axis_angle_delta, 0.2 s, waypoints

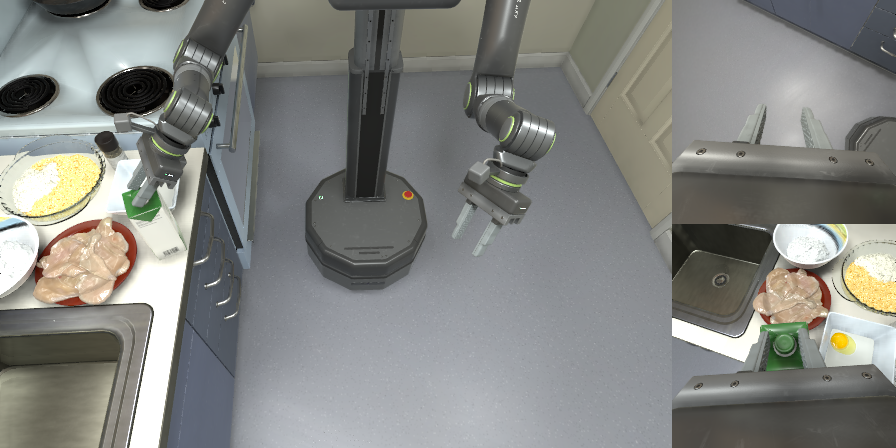R 493 -531 201, 28 -65 -71, -91 -41 0, 36. L 620 100 195, 42 -31 -85, -84 -48 -24, 44. Camera 1013 -157 869, -54 2 -84, 3 100 0

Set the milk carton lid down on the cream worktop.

right position: 0.0 0.1 0.0; rotation: 0.82 -0.54 -0.21 0.3; gripper: 3.4
left position: 0.0 0.0 0.0
